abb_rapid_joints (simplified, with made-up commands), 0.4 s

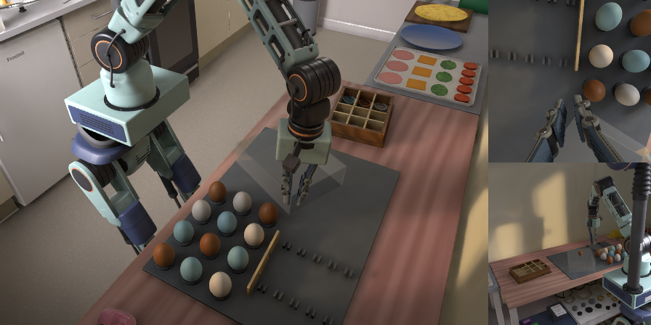R joints -9 39 -30 89 21 60 41, 555 -98 114, -3 2 -100, -92 -39 2, 14. Torso joints 374. Base. Camera 737 -642 720, -36 65 -67, 87 49 0
MoveAbsJ [-9.5,38.5,-29.6,89.0,21.3,60.3,41.2], v10, fine, tool0;
g_MoveTo 14.0;
Set_torso [373.5];
Set_base [0.0,0.0,0.0];

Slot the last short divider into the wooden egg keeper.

MoveAbsJ [-1.8,43.3,-34.1,85.8,26.4,59.6,44.6], v300, fine, tool0;
Set_base [0.2,0.1,0.0];
